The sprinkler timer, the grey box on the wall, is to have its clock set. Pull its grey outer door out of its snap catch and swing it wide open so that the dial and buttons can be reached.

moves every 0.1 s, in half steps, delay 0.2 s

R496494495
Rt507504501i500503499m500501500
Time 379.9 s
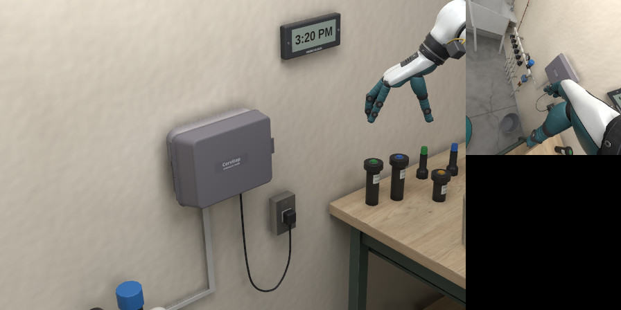C525 R579627555500600500401500516096t515488623i521606624m504606625r487607622l472604602e665626569

Rt537527501i501509496m500509499r500504499
Rt557557487i503525486m500522495r499513495l497504497
Rt548580466i505530479m500538483r497528485l494509493
Rt508585454i504526478m500534480r496530480l490516486
Rt485558465l491516485
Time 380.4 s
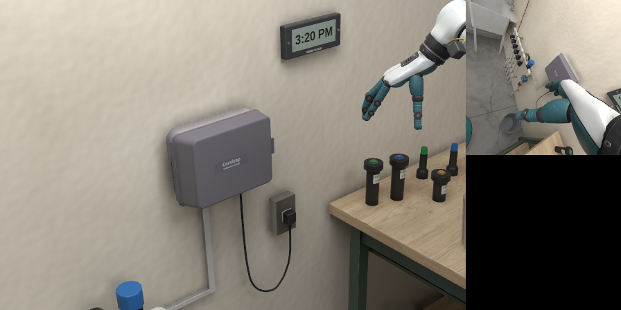C525 R579627555500600500401500516072t575543611i524628612m504632619r486623615l469607601e665626569

Ri501505495m501508492r498509492l495507493
Rt488508497i501503497m501501499l498502497
Rt494497506i502494505m500471519r500488510
Rt491489513i502483513m500415516r503443522l502475514
Rt484483516i502477516m501395473r506403495l512432508
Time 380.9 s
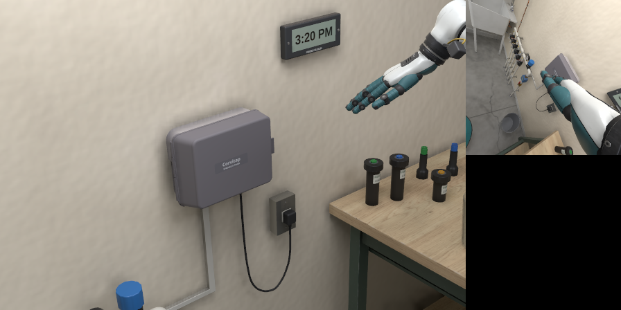C525 R579627555500600500401500516026t558600578i527638603m504644611r483640603l461620589e665626569

Rt478485511m501428443r506415452l516422473
Rt484490504i501490505m501477450r502458440l511450454
Rt493494501i500492503l507487464
Rt498497501m500501493r501501489
Rt500497501m500500497l501501496
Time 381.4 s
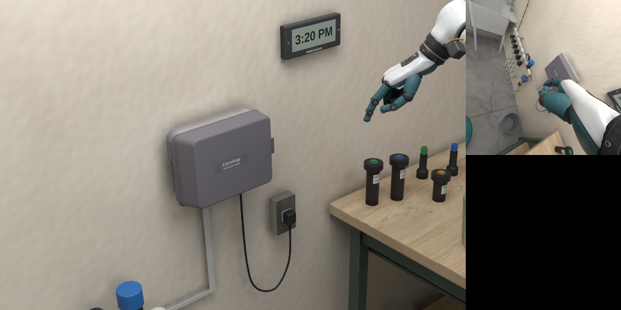C525 R579627555500600500401500516000t534581594i529613620m506540567r490537562l478536561e665626569

R488498507499500498500r500501499
R478500520495498497500l500500498
R464504541488498494500t499500500l500500498
R455510559485496494500t499500500
R449518571482496496500l500501499
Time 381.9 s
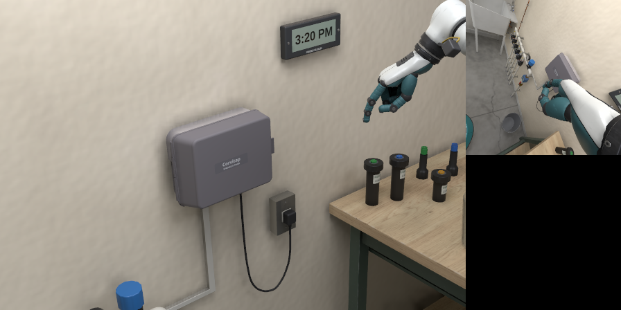C525 R575628561502600494401503515000t533578595i529610621m505540564r490538559l478537556e661628571

R447524578480496498500
R447530582481496502500
R453532583484498505500e448550521
R452536578485498510500e452548517
R457540582486500511500e466532509
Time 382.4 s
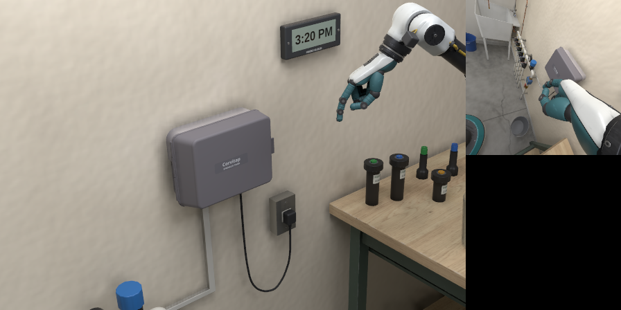C525 R562637581502597477401505511000t533578595i529610621m505540564r490538559l478538555e647638577

R458542579488500514500e471532508
R459546581490502516500e461546508
R459548578489502519500e457550506
R458552573490502520500e457552503
R459554571495504522500e462544500
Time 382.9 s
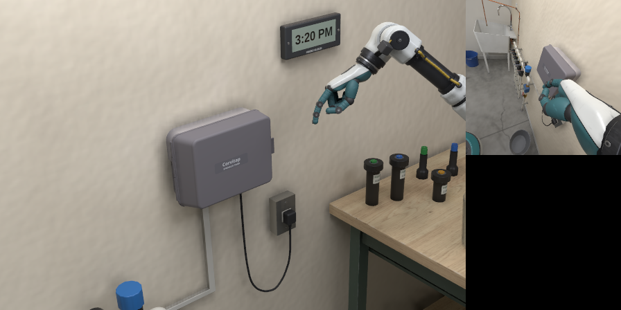C525 R553648600491594466401494511000t533578595i529610621m505540564r490538559l478538555e638648579

R459556568496506524500
R458556563496508524500
R456558560497510525500
R454554551499510524500
R456550545502510522500
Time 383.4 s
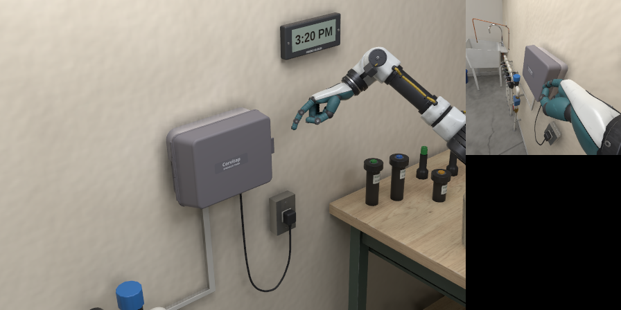C525 R541663618470587462405475517000t533578595i529610621m505540564r490538559l478538555e628659579

R462538530502510519500
R472528519501508514500
R485514510
hold
hold
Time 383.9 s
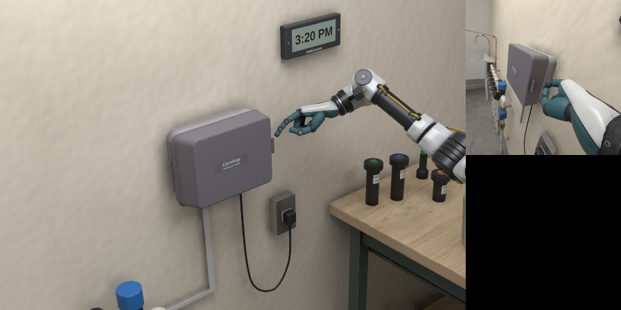C525 R531673626455582464411462523000t533578595i529610621m505540564r490538559l478538555e620665577

hold
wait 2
R503496495
R504494492
R504492492
hold
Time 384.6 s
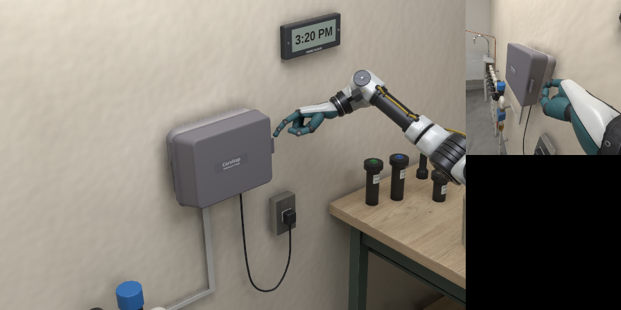C525 R531672626455582465411462523000t533578595i529610621m505540564r490538559l478538555e620665577

R503496495
hold
hold
R498500494501500502500
R493504491
R485510484501498502500
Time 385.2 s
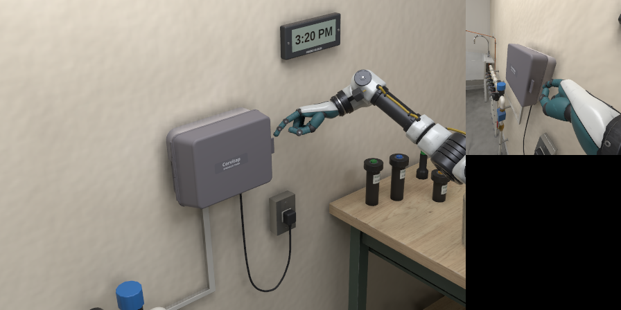C525 R531672626455582465411461523000t533578595i529610621m505540564r490538559l478538555e621665577

R477512480501496502500
R476512479501496502500
R481508479503496500500
R494504482503494500500
R500500484503494500500
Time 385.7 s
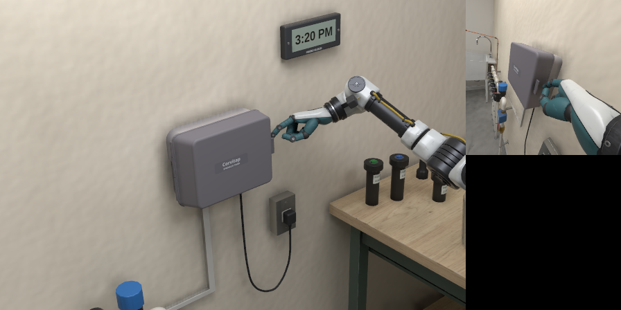C525 R526676623455582464411460520000t533578595i529610621m505540564r490538559l478538555e618668576

R506498485503492500500i500499501
R509496483504492499500i501500500
R512494480504490499500i501500500
R513494477506488498500i502502500
R515494470506484495500i503500500
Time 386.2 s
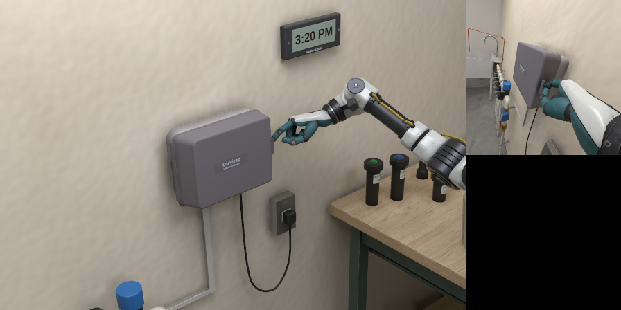C525 R527676620458583464409460514000t533578595i527609621m505540564r490538559l478538555e619668576

R516492459506482495500i504500500
R519492450508478494500
R520492441509476493500i502503499
R516490429511474491500i501504499
R513490419512472493500
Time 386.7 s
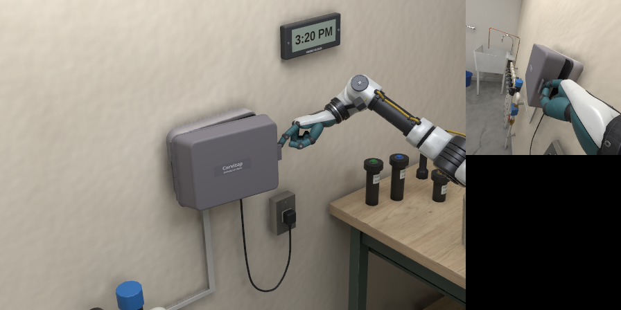C525 R532675610468587463407464496000t533578595i530608622m505540564r490538559l478538555e623666577

R505490409512472493500
R497490408515474493500i500504498
R487490406518476496500i499504498
R479490405518480501500i499504498
R473492407518484504500i499504498
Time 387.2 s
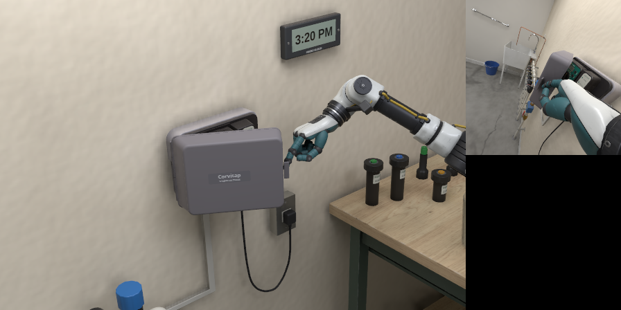C525 R533674589481593469409472470000t533578595i530609622m505540564r490538559l478538555e628664578

R467492406518486506500
R458494408517488512500i498504499
R450496410517490515500
R444498412516492518500i498502500
R438500414515496519500
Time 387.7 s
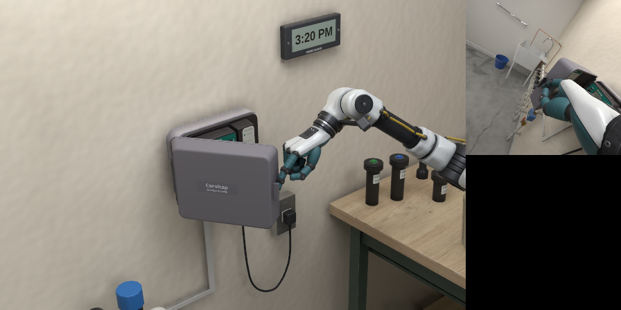C525 R523673566477596482416472454000t533578595i529612621m505540564r490538559l478538555e621674575

R433502421512498521500
R428504424510500523500i499500500
R424504430510500525500i499499500
R421504435507502525500
R415504440507506525500
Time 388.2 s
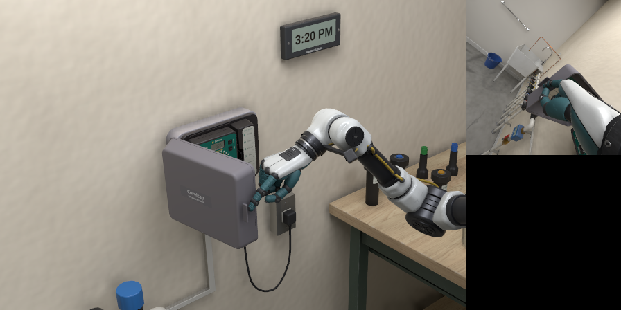C525 R503674545458590492424460448000t533578595i528611621m505540564r490538559l478538555e598694558

R414504446507508522500
R412502452509510521500
R411500458509514518500i500499500
R424500468510516515500
R440500476510516513500i501499500
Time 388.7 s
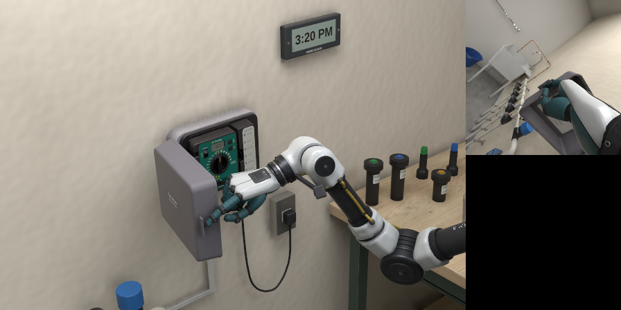C525 R479675533442582502428450452000t533578595i528610621m505540564r490538559l478538555e578703530

R458498485510516513500
R471496489510514510500
R487496493507510505500
hold
hold
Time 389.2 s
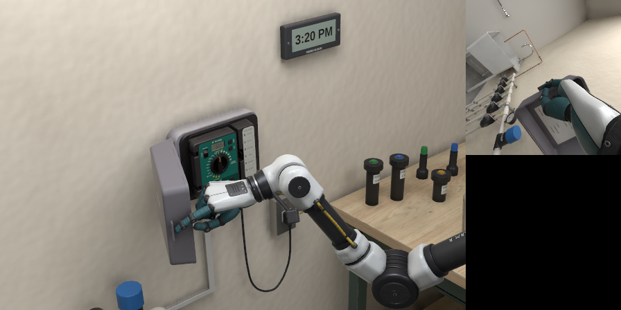C525 R470675531437577514427448456000t533578595i529610621m505540564r490538559l478538555e572703515

hold
hold
hold
R502498499
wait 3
R512494486502504503500
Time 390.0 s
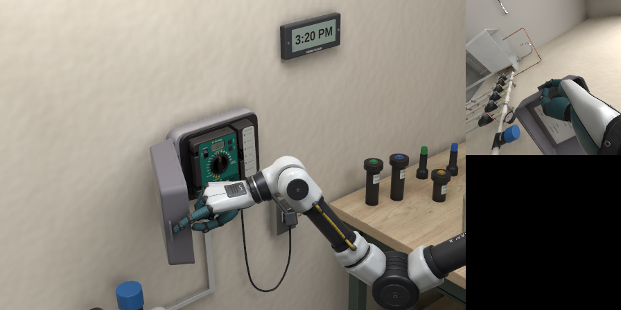C525 R470676531437577514427448456000t533578595i529610621m505540564r490538559l478538555e572703515

R523492474504508505500
R543490471507508505500
R564486481508508504500
R586484493507508502500
R598484505504508502500
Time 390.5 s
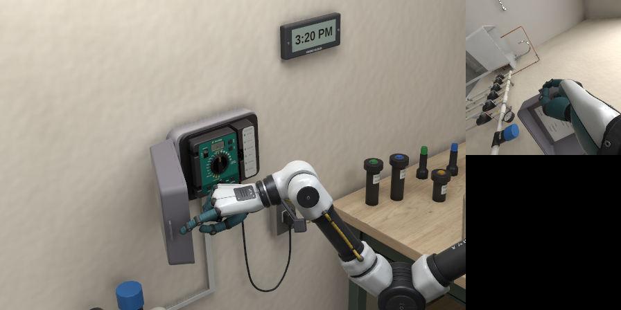C525 R478674527436574520426447458000t533578595i529610621m505540564r490538559l478538555e575708509

R604484510506508501500
R603486511506508501500
R587486508504506499500
R569488507504506499500
R540492502
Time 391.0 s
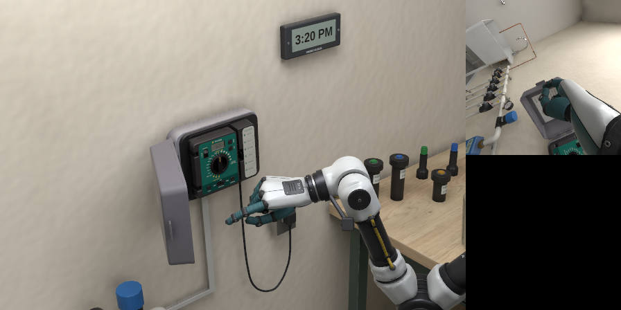C525 R504671530436572528424448461000t533578595i529610621m505540564r490538559l478538555e586716512

hold
hold
hold
hold
hold
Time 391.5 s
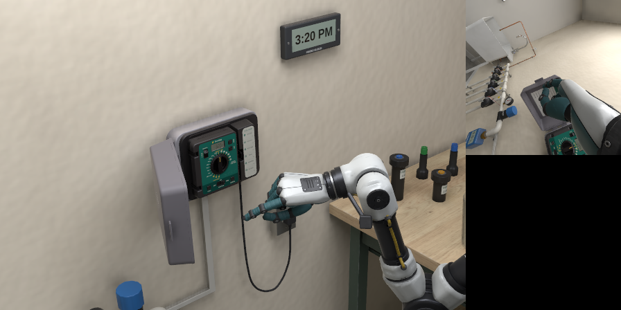C525 R507670531437572530423448462000t533578595i529610621m505540564r490538559l478538555e588717514

hold
hold
hold
hold
hold
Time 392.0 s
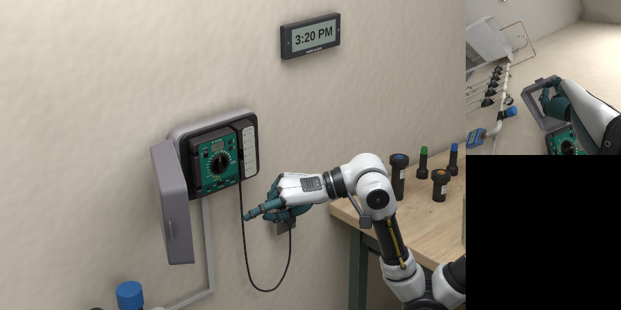C525 R507670531437572530423448462000t533578595i529610621m505540564r490538559l478538555e588717514

hold
hold
hold
hold
hold
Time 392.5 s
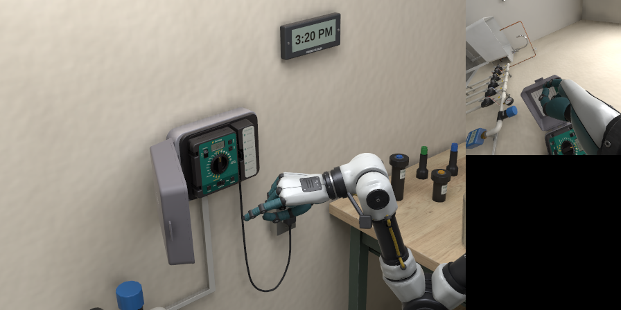C525 R507670531437572530423448462000t533578595i529610621m505540564r490538559l478538555e588717514

done
